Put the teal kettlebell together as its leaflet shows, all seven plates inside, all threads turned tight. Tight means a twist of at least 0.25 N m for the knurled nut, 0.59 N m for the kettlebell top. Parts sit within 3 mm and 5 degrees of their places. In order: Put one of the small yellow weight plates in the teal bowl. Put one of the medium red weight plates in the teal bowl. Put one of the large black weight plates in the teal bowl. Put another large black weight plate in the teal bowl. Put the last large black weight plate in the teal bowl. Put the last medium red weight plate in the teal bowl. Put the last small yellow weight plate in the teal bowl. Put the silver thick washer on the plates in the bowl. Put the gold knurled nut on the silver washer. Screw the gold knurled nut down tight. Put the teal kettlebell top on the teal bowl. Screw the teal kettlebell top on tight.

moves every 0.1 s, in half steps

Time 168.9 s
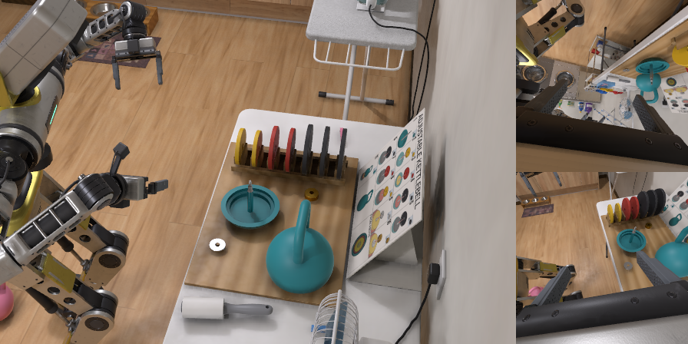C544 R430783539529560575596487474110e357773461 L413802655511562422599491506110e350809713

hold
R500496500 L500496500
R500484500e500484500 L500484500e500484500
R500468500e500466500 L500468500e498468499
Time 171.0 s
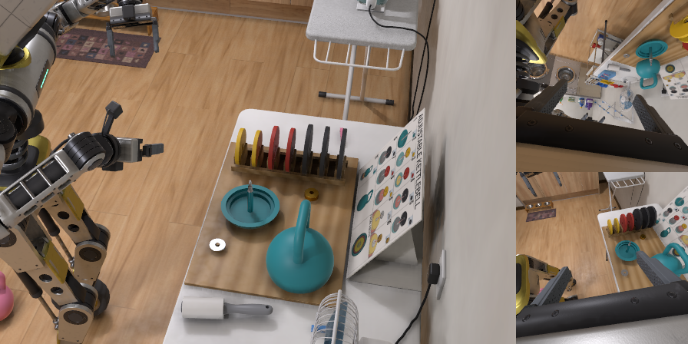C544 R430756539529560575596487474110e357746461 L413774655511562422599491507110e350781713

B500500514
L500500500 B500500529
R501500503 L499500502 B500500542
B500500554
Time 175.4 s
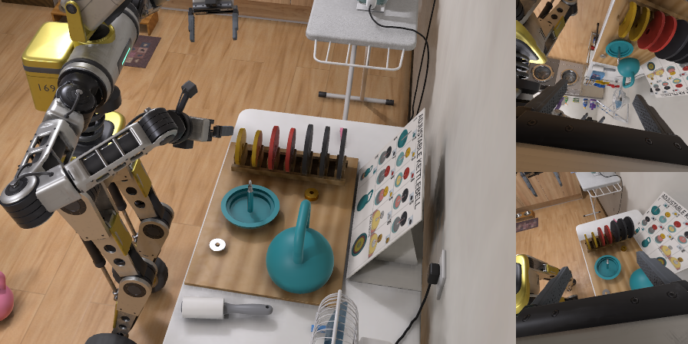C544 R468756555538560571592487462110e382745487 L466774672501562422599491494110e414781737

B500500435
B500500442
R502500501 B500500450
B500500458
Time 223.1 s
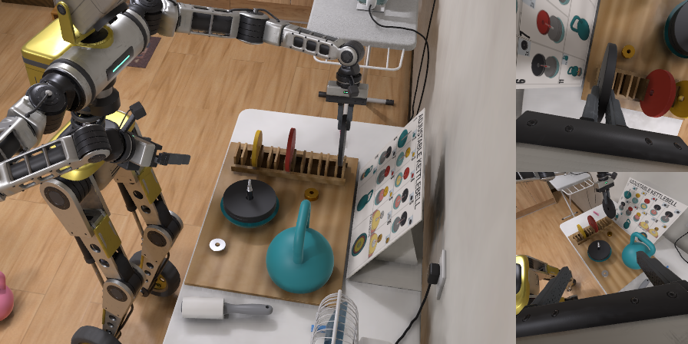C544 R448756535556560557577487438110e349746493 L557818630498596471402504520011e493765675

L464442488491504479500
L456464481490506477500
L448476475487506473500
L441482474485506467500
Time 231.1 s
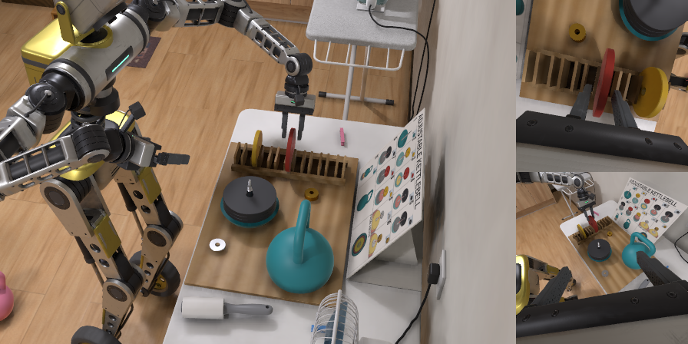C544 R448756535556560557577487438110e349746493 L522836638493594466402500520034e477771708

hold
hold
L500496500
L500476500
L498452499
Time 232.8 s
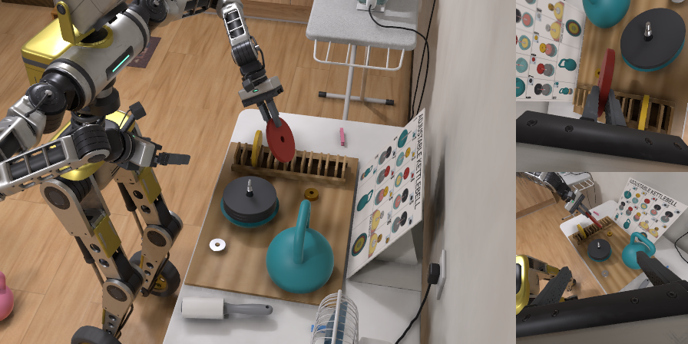C544 R448756535556560557577487438110e349746493 L509814623541577451421557522012e469764719

L468500467487504464500
L468502465486504466500
L467506464486504466500
L466508466487502464500
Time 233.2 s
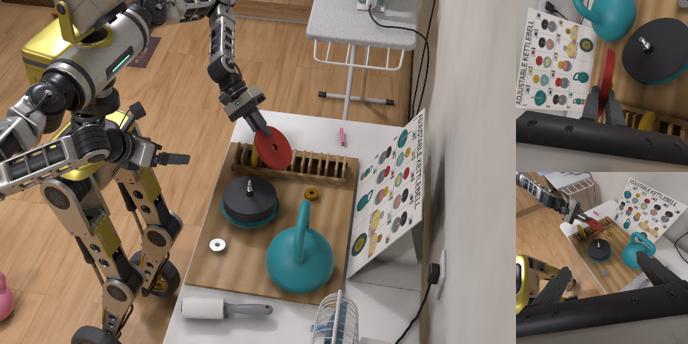C544 R448756535556560557577487438110e349746493 L502816615558560444438577518012e467773717

L464508465488500462500
L467508464488500462500
L467510464487500464500e476568469
L468510465488498462500e473566465
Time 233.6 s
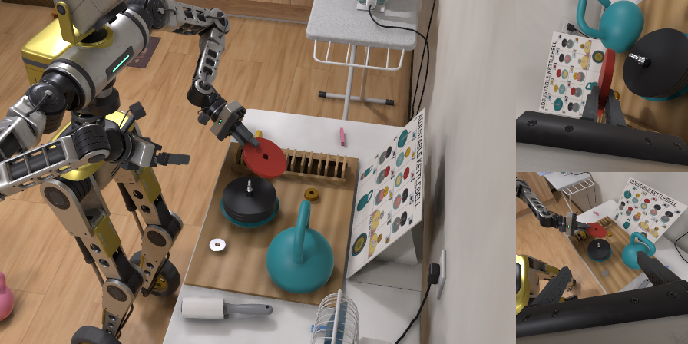C544 R448756535556560557577487438110e349746493 L496819608570541441457590512012e463789711

L469510464488498462500
L468510463488498462500
L468512463488498462500
L468510465488498462500
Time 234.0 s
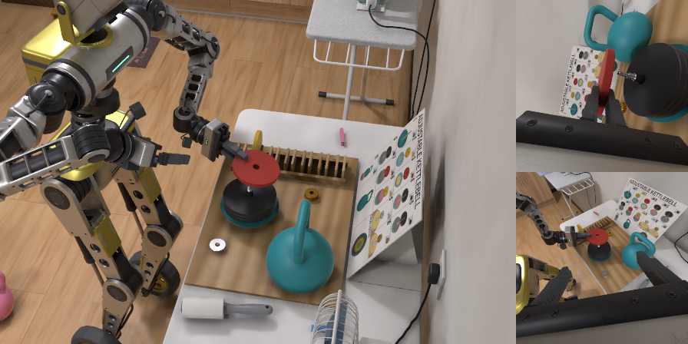C544 R448756535556560557577487438110e349746493 L488824599579514441485599504012e455803702

L475506471491498470500
L482502479492498477500
L490496488495500484500
hold
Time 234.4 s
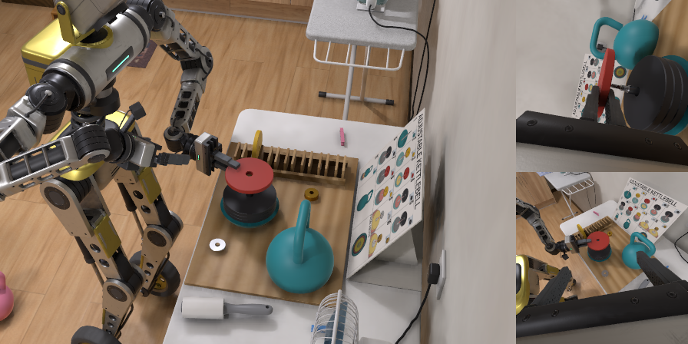C544 R448756535556560557577487438110e349746493 L484826594581500441500600500012e451809696

hold
hold
L504504502
L505520503496498495500
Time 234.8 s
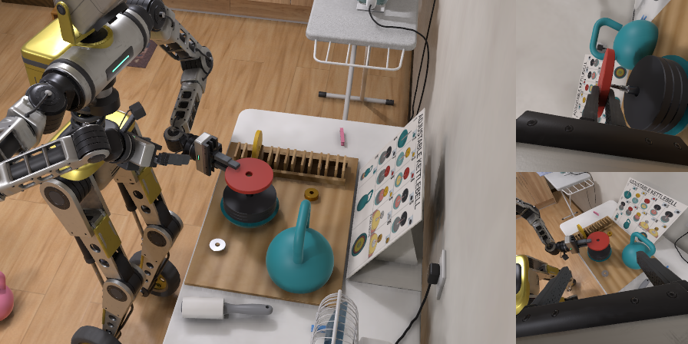C544 R448756535556560557577487438110e349746493 L484827594581500441500600500012e451808696

L502530501
L500532500
L500528500
L500526500497500496515
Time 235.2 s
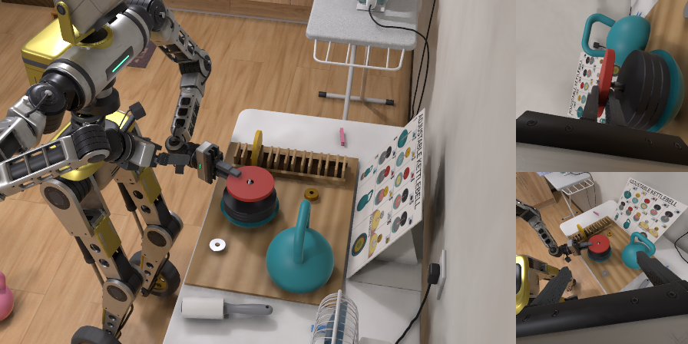C544 R448756535556560557577487438110e349746493 L485835595581499442500600499012e450810694

L498512499
L497506501
hold
hold
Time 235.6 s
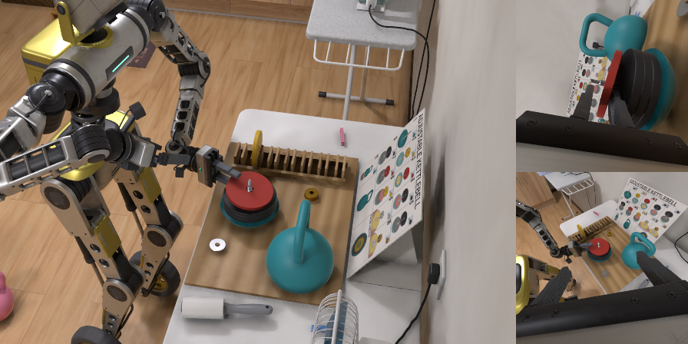C544 R448756535556560557577487438110e349746493 L485837595581498442501600499028e449811693

hold
L492496523
L485494546500500500508e503478538
L481476558501502507500e507466556
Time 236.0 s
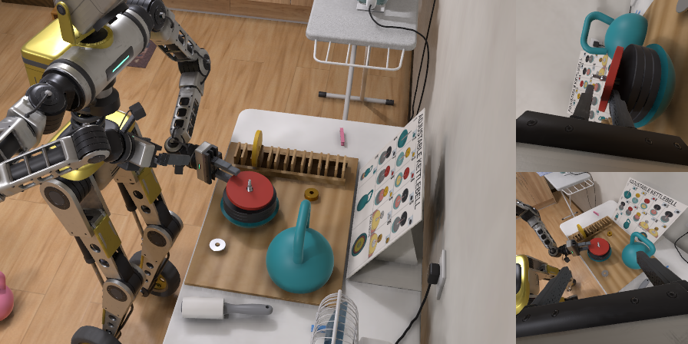C544 R448756535556560557577487438110e349746493 L483837599581499442501600499028e449809696

L485456553503502515500e509456564
L497448539507502526500
L512454524508504531500
L520468522509504534500
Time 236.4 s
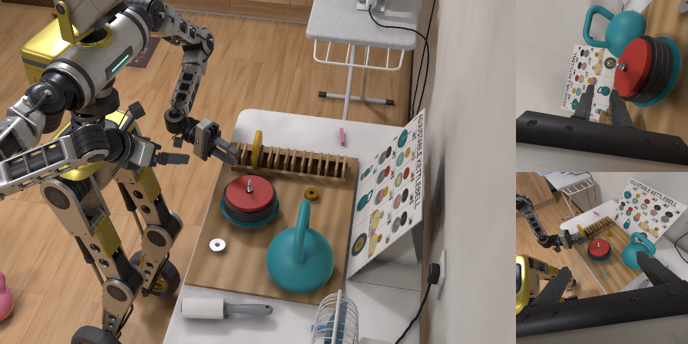C544 R448756535556560557577487438110e349746493 L483827608579516440483598503031e453798709

L519482528510504537500
L519492533510504537500
L522498536511502535500
L522502536511502535500
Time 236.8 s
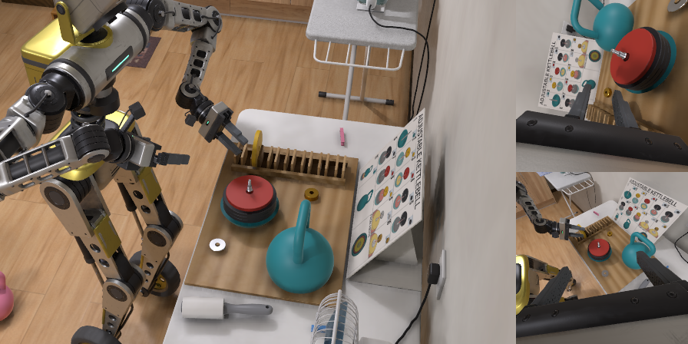C544 R448756535556560557577487438110e349746493 L488824615569541441457589512036e459785717

L521504538510502537500
L520506540510500537500
L518506539510498537500
L516508538510498537500
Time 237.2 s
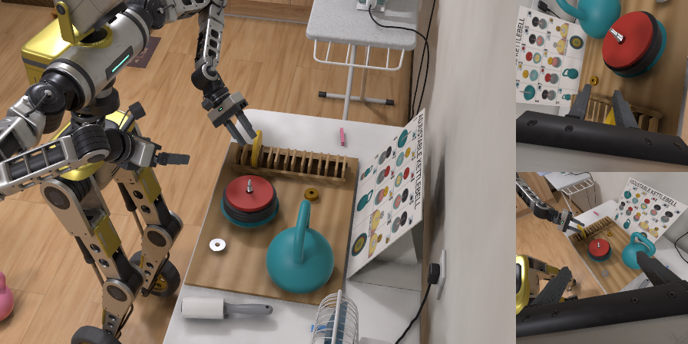C544 R448756535556560557577487438110e349746493 L492825623555563444434573518036e462770723

L514508539510498537500
L512506538510498537500
L512506538510498537500
L512508538510496537500
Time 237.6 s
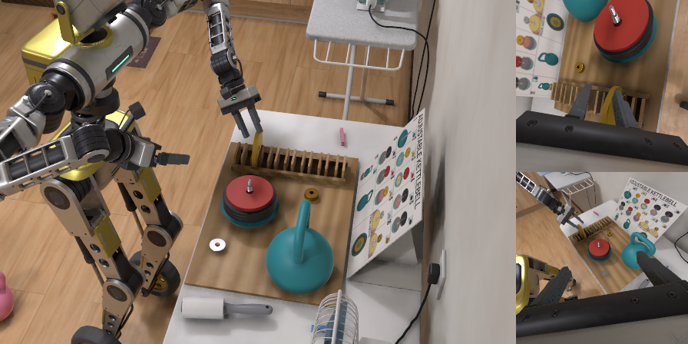C544 R448756535556560557577487438110e349746493 L495826631536579450417551522036e462760726

L509508539510496537500
L507510538510496537500
L506510537510496537500
L506510535509496539500
